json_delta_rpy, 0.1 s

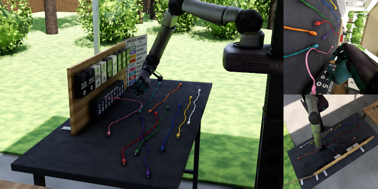R 596 -23 86, 62 45 -64, -59 81 -1, 8, tips 17 31 106, 18 63 108, 6 43 74, -10 40 66, -21 39 60. Base. Camera 82 1642 645, 26 -92 -31, -96 -27 0

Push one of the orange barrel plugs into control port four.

{"arm": {"position": {"x": -9.9, "y": 2.5, "z": 0.1}, "rotation": {"roll": 0.2, "pitch": -0.2, "yaw": 4.2}}}
